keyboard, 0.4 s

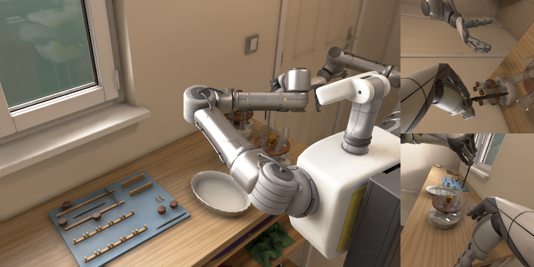R 459 775 1409, -12 93 -35, -97 -18 -16, 104, tips 9 -10 133, 25 112 135, 6 113 135, -11 113 131. L 258 649 1289, -63 66 41, -52 4 -86, 0, tips 18 -43 123, 19 -60 124, 7 -48 70, -11 -45 62. Base. Camera 1799, 0 54 84, 100 1 0

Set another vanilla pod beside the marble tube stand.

L> a1 f27 s1 l2
